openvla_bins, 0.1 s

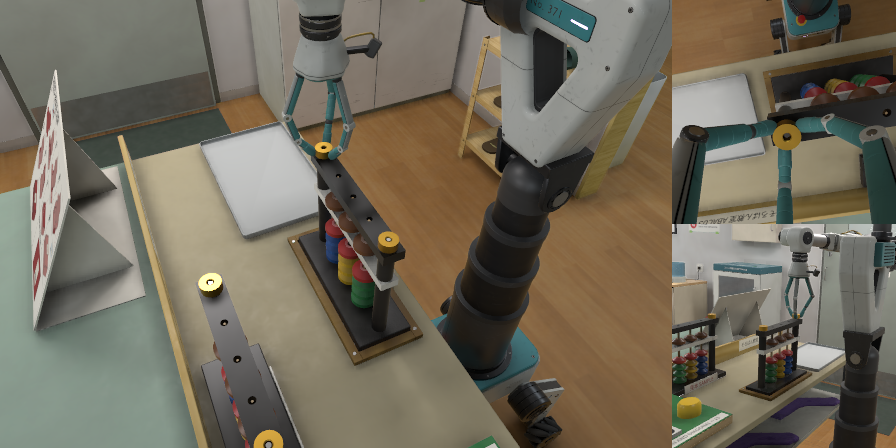R -21 -132 858, 0 70 71, -27 69 -68, 23, tips 0 -15 199, 17 11 199, -15 10 199. Base. Camera 765, 0 -70 -71

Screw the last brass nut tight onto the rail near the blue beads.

129 128 128 128 157 157 11 128 128 128 128 128 128 128 128 128 128 128 128
